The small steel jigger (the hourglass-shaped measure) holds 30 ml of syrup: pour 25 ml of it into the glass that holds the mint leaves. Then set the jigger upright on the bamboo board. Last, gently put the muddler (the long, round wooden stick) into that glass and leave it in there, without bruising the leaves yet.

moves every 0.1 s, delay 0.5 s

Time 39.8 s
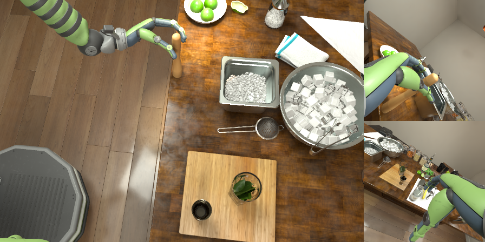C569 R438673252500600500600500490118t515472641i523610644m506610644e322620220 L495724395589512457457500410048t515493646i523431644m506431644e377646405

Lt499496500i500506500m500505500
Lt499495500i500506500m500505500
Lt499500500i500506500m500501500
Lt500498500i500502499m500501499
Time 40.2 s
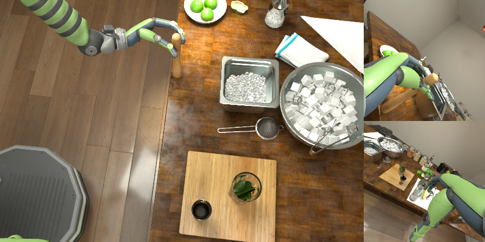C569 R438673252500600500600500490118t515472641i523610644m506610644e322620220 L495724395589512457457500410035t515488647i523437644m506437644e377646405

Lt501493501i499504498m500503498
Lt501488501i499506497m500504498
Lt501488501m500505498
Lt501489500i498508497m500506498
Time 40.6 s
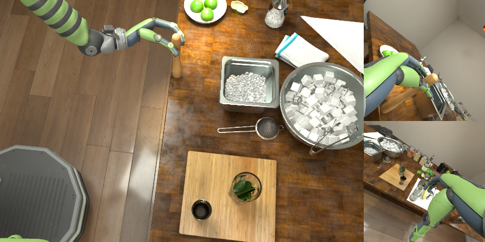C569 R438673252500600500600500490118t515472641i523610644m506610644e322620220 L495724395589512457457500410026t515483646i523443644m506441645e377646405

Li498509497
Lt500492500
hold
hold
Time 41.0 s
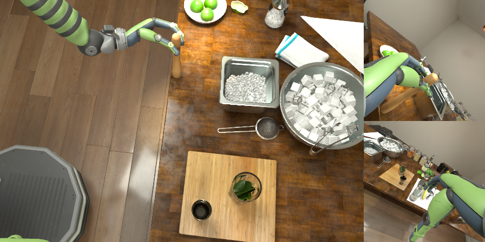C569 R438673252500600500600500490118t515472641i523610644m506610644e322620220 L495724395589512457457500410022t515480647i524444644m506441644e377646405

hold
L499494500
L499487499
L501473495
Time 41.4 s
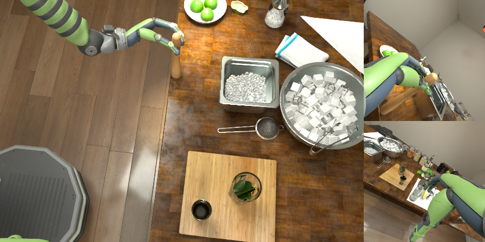C569 R438673252500600500600500490118t515472641i523610644m506610644e322620220 L495724395589512457457500410021t515479647i523443644m506441644e377646405

L503461490
L507451479
L512445470500501500500
L515443462500503500500
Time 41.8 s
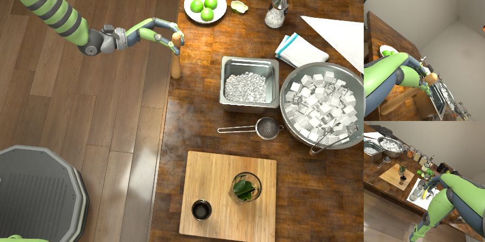C569 R438673252500600500600500490118t515472641i523610644m506610644e322620220 L495724395589512457457500410021t515479647i523444644m506442644e377646405

L518443459500505500500
L519443456500506500500
L520445454501507500500
L521449450501507500500
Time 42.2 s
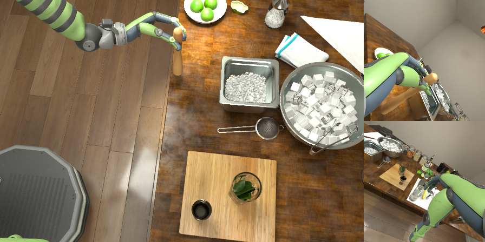C569 R438673252500600500600500490118t515472641i523610644m506610644e322620220 L497710390589512457456500410021t515479647i523444644m506442644e371639402

L522455447501507500500
L524462443500507500500
L526469440500507500500
L527477438500507500500
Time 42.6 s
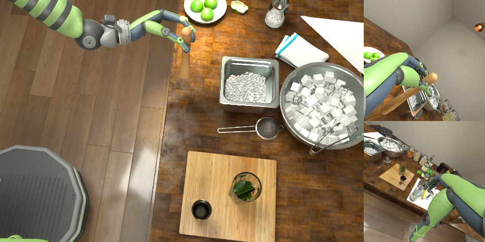C569 R438673252500600500600500490118t515472641i523610644m506610644e323620220 L502695378587512453452500412021t515479647i523444644m506442644e367635399

L528484436500507500500
L528491435500507500500
L528496434500507500500
L529498434500507499500
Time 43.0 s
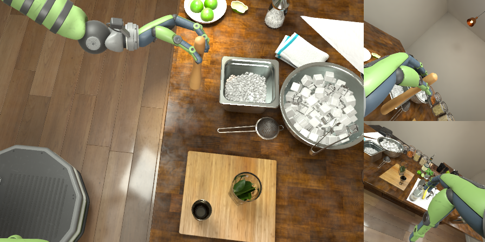C569 R438673252500600500600500490118t515472641i523610644m506610644e323620220 L510681362583513446446501416021t515479647i523444644m506442644e368633393

L529499433501507499500
L529500433501507499500
L528500434501507500500
L528500434500507500500
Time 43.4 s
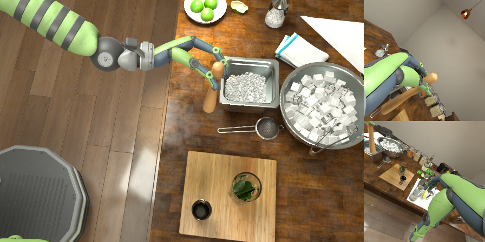C569 R438673252500600500600500490118t515472641i523610644m506610644e322620220 L520677339578513439439500421021t515479647i523444644m506442644e378637383

L528500435500506500500
L526502439
L522504446
L515507461
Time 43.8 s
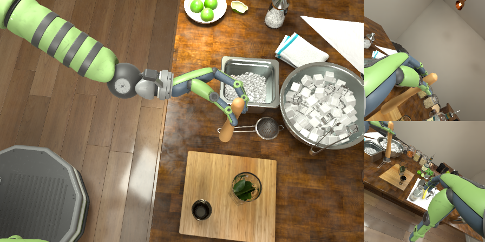C569 R438673252500600500600500490118t515472641i523610644m506610644e322620220 L529677320574514434433501426021t515479647i523444644m506442644e385643375

L508508475
L503506488
Lt502492500
hold
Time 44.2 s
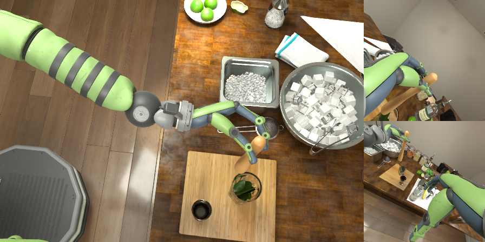C569 R438673252500600500600500490118t515472641i523610644m506610644e322620220 L539678298570514430429501430021t515479647i523444644m506442644e396654357

L499499500
hold
hold
L498504501t500494500i499507497m500504498
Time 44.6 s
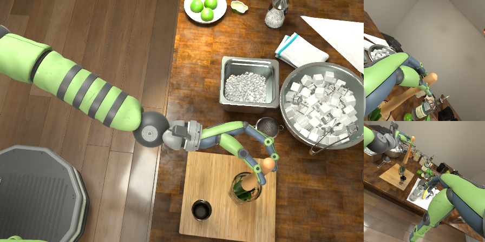C569 R438673252500600500600500490118t515472641i523610644m506610644e322620220 L541681291570514430429501430021t515479647i523444644m506442644e398659351

L498511501500500499500t500496500i499505498m500503499
L498522502500500498500t500498500m500502499
L497531502500501496500t500498500i500504498
L496538503500501496500t500499500
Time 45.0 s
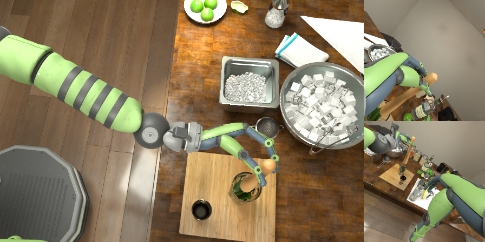C569 R438673252500600500600500490118t515472641i523610644m506610644e322620220 L541681291570514430429501430021t516479647i523443644m506442644e398659351

L495540503499501495500i500503499
L492538506497501495500
L490534509495500494500t500498500
L489529510494500494500
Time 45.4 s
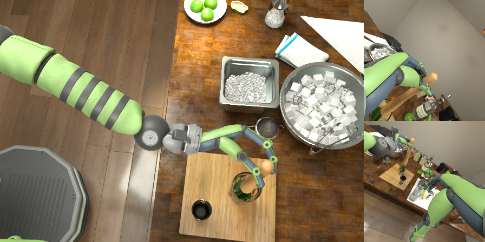C569 R438673252500600500600500490118t515472641i523610644m506610644e322620220 L541686292570513430429503430023t515480647i523443644m506441645e400661353

L489526510493500494500i499502499
L490522509494501494500t500498500
L491519508495501495500
L492516506496501496500m500502499
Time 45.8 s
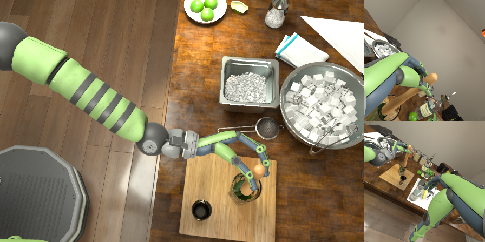C569 R438673252500600500600500490118t515472641i523610644m506610644e322620220 L540697293570509429429505430024t515481647i524443644m506441644e403665356

L494515505497500497500t500498500i500503499
L495513504497500498500
L496512503498500498500
L497509502e503507497
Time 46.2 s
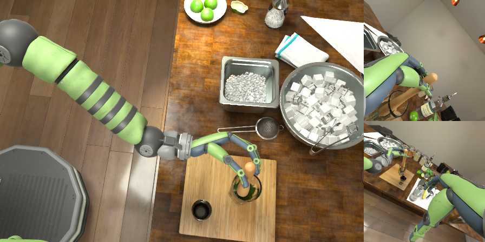C569 R438673252500600500600500490118t515472641i523610644m506610644e322620220 L537705296570500429429505430025t515482647i523443644m506442644e406669361

L498508502
hold
hold
hold
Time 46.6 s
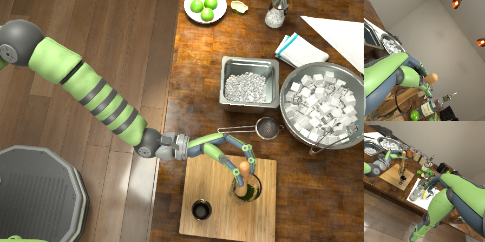C569 R438673252500600500600500490118t515472641i523610644m506610644e322620220 L535710297570495429429505430025t515482647i523443644m506442644e407672363

hold
hold
hold
hold
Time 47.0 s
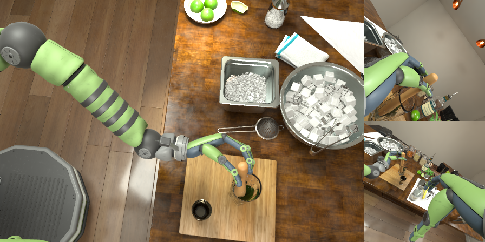C569 R438673252500600500600500490118t515472641i523610644m506610644e322620220 L535712297570494429429505430025t515482647i523443644m506442644e408674362

hold
Lt500499500i500501500m500501500
Lt499500500i500501500m500501500
Lt500501500i500499500m500499500
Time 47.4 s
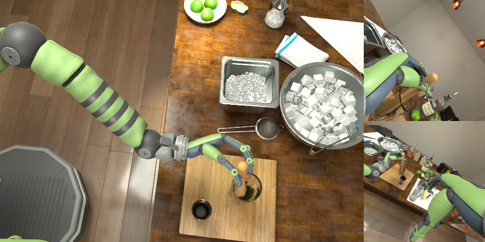C569 R438673252500600500600500490118t515472641i523610644m506610644e322620220 L535712297570494429429505430025t515482647i523443644m506442644e408674362

Lt500502500i500498500m500498500
Lt500503500i500497500m500497500
Lt500503500i500497500m500497500
Lt500508499i500488499m500489499
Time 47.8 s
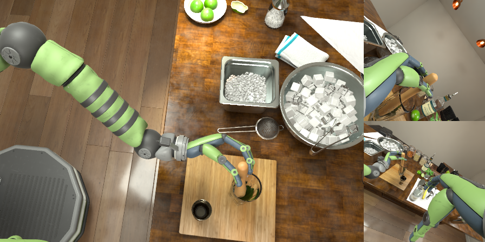C569 R438673252500600500600500490118t515472641i523610644m506610644e322620220 L535712297570494429429505430025t515482647i523442645m506441645e408674362

Lt500513498i500484499m500485499
Lt500516498i500482500m500482500
Li500488500m500488500
Lt500505499
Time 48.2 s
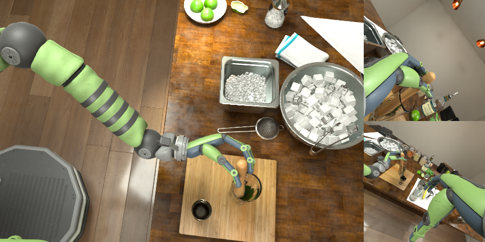C569 R438673252500600500600500490118t515472641i523610644m506610644e322620220 L535712297570494429429505430032t515486647i523439645m506438645e408674362

Lt500499500
hold
hold
hold
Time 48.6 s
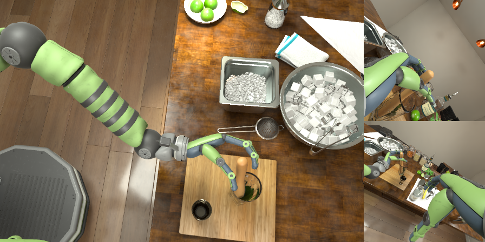C569 R438673252500600500600500490118t515472641i523610644m506610644e322620220 L535712297570494429429505430067t515502645i523419644m506419644e408674362

hold
L497499502
L494499505
L488497512
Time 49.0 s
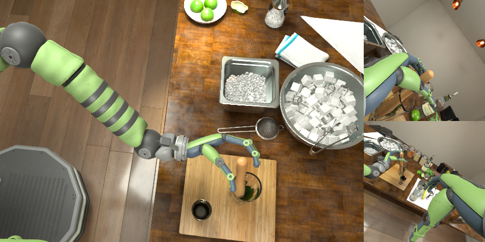C569 R438673252500600500600500490118t515472641i523610644m506610644e322620220 L535712297570494429429505430069t515501645i523418644m506417644e408674362

L480496520
L472492529
L464488536
L459483541
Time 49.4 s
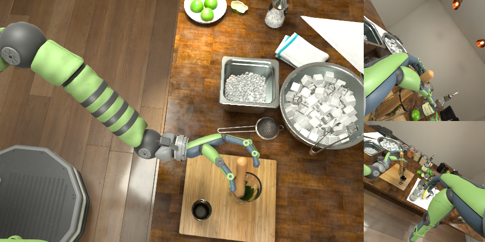C569 R438673252500600500600500490118t515472641i523610644m506610644e322620220 L535712298570494429429505430068t515501645i523418644m506417644e408674362

L457479544
L458478542
L462479538
L469483530
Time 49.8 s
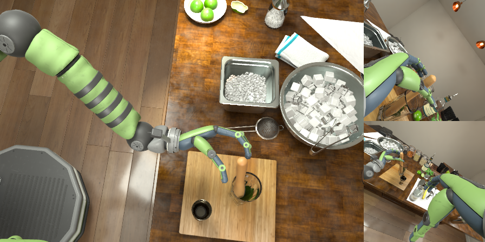C569 R438673252500600500600500490118t515472641i523610644m506610644e322620220 L529711304570494429429505430068t515501645i523418644m506417644e406669367

L477488522
L485492514
hold
hold
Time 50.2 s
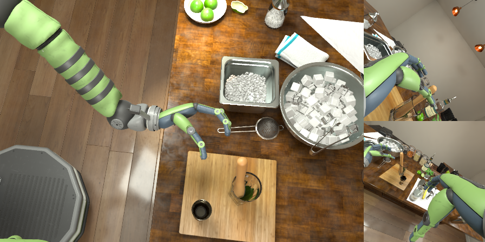C569 R438673252500600500600500490118t515472641i523610644m506610644e322620220 L516705317570494429429505430068t515501645i523417644m506417644e398657378

hold
hold
hold
hold
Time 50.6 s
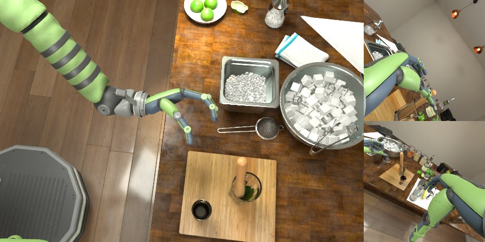C569 R438673252500600500600500490118t515472641i523610644m506610644e322620220 L509702324570494429429505430068t515501645i523417644m506417644e390650385

hold
hold
hold
hold
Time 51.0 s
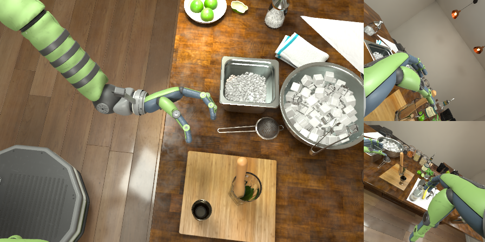C569 R438673252500600500600500490118t515472641i523610644m506610644e322620220 L509702324570494429429505430068t515501645i523417644m506417644e390650385

hold
hold
hold
hold
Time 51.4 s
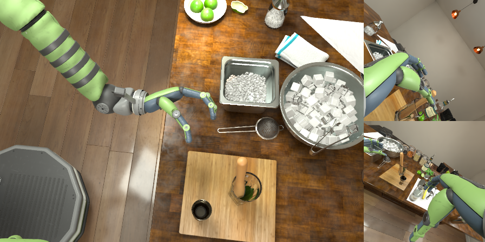C569 R438673252500600500600500490118t515472641i523610644m506610644e322620220 L509702324570494429429505430068t515501645i523417644m506417644e390650385

hold
hold
hold
hold
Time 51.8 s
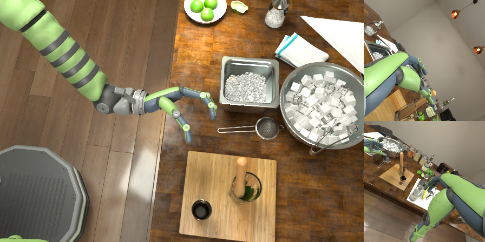C569 R438673252500600500600500490118t515472641i523610644m506610644e322620220 L509702324570494429429505430068t515501645i523417644m506417644e390650385

hold
hold
hold
hold
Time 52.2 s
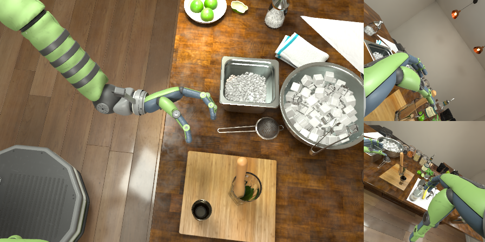C569 R438673252500600500600500490118t515472641i523610644m506610644e322620220 L509702324570494429429505430068t515501645i523417644m506417644e390650385

done
